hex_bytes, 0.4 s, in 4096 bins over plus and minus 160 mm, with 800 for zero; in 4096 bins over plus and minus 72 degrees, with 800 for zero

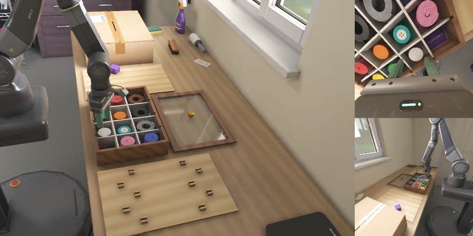R -218 753 920, 0 100 0, -22 0 -97, 57. Base. Camera 853, 5 62 78, 100 -8 0

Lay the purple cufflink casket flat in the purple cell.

6863737307FE8068287C0800800800
